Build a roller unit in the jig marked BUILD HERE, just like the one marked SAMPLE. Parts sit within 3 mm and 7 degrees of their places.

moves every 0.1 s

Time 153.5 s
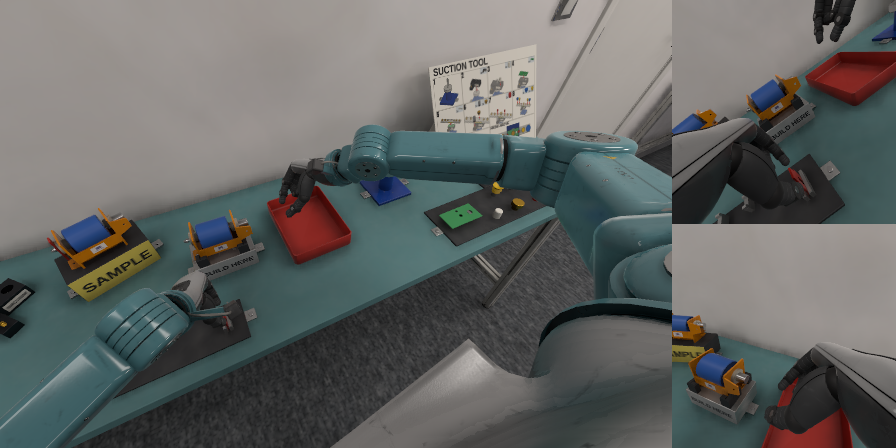C548 R473607362448582475456500590015t515526624i515568626m506543575e577561329 L443630315516598507543500410016t515475625i515431625m506456574e403592230 E467548

L500502500
hold
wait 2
Lt500494500i500505500
hold
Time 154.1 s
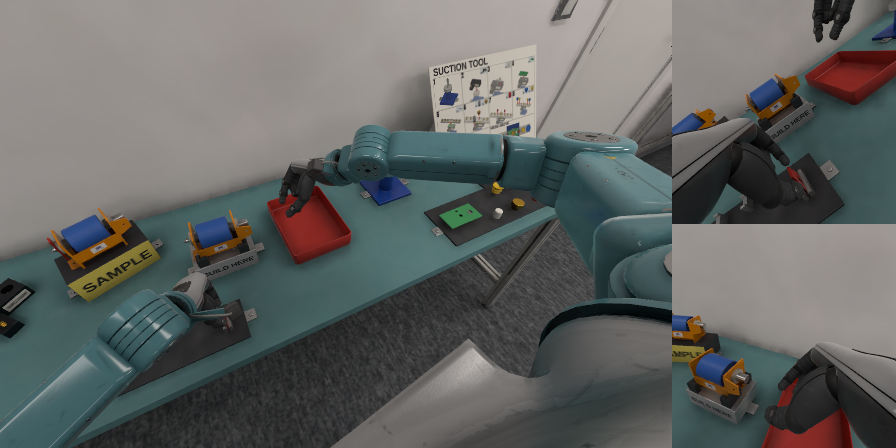C548 R473607362448582475456500590015t515526624i515568626m506543575e577561329 L443630315516598507543500410015t515474625i515432625m506456574e403592230 E467548

L500500500501500500500t500494500i500505500
Lt500495500i500505500
Lt500495500i501505500
Lt500495500i501505500
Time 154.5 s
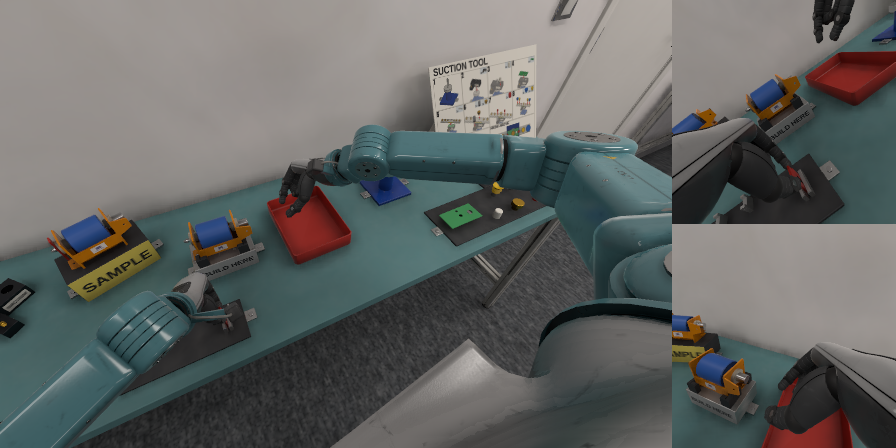C548 R473607362448582475456500590015t515526624i515568626m506543575e577561329 L443630315516598508543500410005t515467625i516438626m506456574e403592230 E467548

Lt500497499i500503499
Lt500494498i500506498m500500498
Lt501490496i501510496m500500497
Lt501489496m500500497
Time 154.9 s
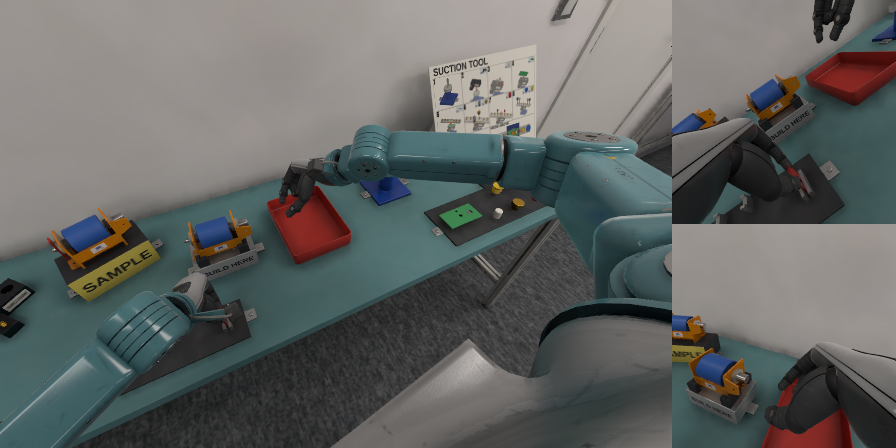C548 R473607362448582475456500590015t515526624i515568626m506543575e577561329 L443630315516598508543500410003t515466625i516440625m506456573e403592230 E467548

L500497500t501489497i502510497m500500497
L500493501t501489497m500500497
L499486502m500500497
L498479504m500500497
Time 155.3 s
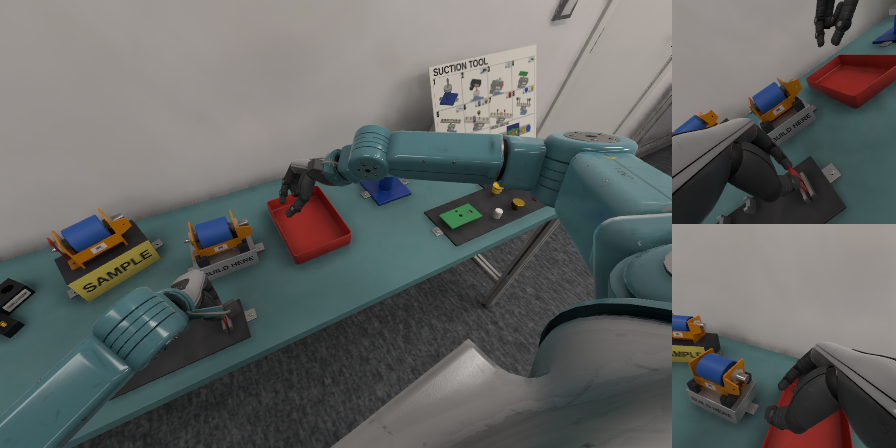C548 R473607362448582475456500590015t515526624i515568626m506543575e577561329 L443627315516598508544501410003t515466624i516440625m506456569e402591231 E467548

L494472510
L490467516i501511497m500500497e494482518
L485466524
L480468531499500500500m500500497
